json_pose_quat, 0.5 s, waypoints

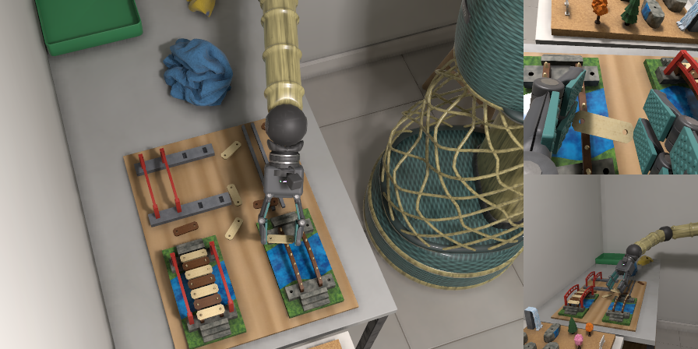R 629 466 918, 6 80 -60, 100 -7 0, 57. Camera 711 1081 2299, -3 -48 -88, -100 3 2
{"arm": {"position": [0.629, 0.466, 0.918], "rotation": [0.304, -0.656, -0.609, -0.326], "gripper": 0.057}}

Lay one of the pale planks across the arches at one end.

{"arm": {"position": [0.609, 0.428, 0.912], "rotation": [0.376, -0.547, -0.685, -0.300], "gripper": 0.047}}
